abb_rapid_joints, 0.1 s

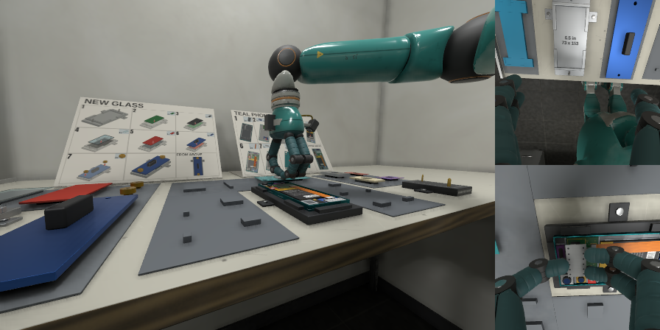R joints 109 79 -68 112 -80 92 58, 481 -238 32, -1 0 -100, -100 -1 1, 16, tips 0 -18 129, 12 15 130, -12 15 131. L joints 139 86 -67 119 -53 107 -18, 367 217 214, 0 0 -100, 0 -100 0, 126, tips 0 75 145, 12 -74 147, -12 -74 147. Torso joints 364. Base. Camera 178 -33 90, 93 -36 -8, -36 -93 0
T_ROB_R: MoveAbsJ [108.8,79.3,-68.0,112.0,-80.0,92.3,58.1], vmax, fine, tool0;
T_ROB_R: g_MoveTo 15.8;
T_ROB_R: Set_thumb [0.0,-17.8,129.1];
T_ROB_R: Set_index [11.5,15.3,130.3];
T_ROB_R: Set_middle [-11.5,14.9,130.5];
T_ROB_L: MoveAbsJ [138.6,85.7,-66.7,119.3,-52.6,107.4,-17.8], vmax, fine, tool0;
T_ROB_L: g_MoveTo 126.1;
T_ROB_L: Set_thumb [0.0,75.1,145.4];
T_ROB_L: Set_index [11.5,-74.0,146.6];
T_ROB_L: Set_middle [-11.5,-74.0,146.6];
Set_torso [364.4];
Set_base [0.0,0.0,0.0];

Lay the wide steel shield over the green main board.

T_ROB_R: MoveAbsJ [107.6,79.4,-68.3,112.4,-80.9,91.3,58.1], vmax, fine, tool0;
T_ROB_R: g_MoveTo 1.0;
T_ROB_R: Set_thumb [0.0,-15.2,127.3];
T_ROB_R: Set_index [11.5,12.6,129.1];
T_ROB_R: Set_middle [-11.5,12.4,129.4];
Set_base [-0.1,0.0,0.0];
